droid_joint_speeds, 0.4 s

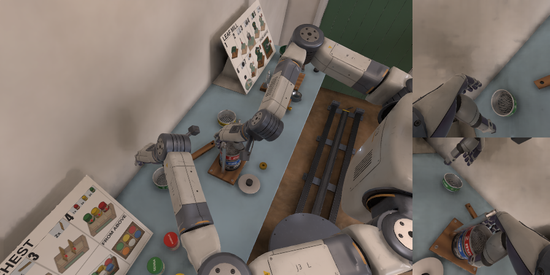R joints 102 9 -103 106 -118 87 -82, 501 49 954, 0 -11 -99, 100 1 0, 72, tips 16 2 125, 22 89 125, 4 91 125, -13 86 122, -27 87 109. L joints 91 45 -89 88 63 -65 36, 677 242 972, 2 13 -99, -99 17 0, 92, tips 15 7 124, 21 -100 126, 4 -101 125, -12 -101 122, -27 -98 106. Torso joints 655. Base. Camera 311 505 1657, 33 -52 -79, -87 -50 -3

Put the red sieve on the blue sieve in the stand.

[-0.02, -0.01, -0.03, 0.00, -0.03, -0.02, 0.02, 0.25, 0.000, -0.042, -0.001, 0.002, 0.021, -0.001, 0.001, 0.015, 0.001, 0.000, 0.005, 0.000, 0.000, 0.000, 0.000, 0.00, 0.00, 0.00, 0.00, 0.00, 0.00, 0.00, 0.04, 0.000, 0.000, 0.000, 0.000, 0.000, 0.000, 0.000, 0.000, 0.000, 0.000, 0.000, 0.000, 0.000, 0.000, 0.000, 0.000, 0.000, 0.000, 0.000]
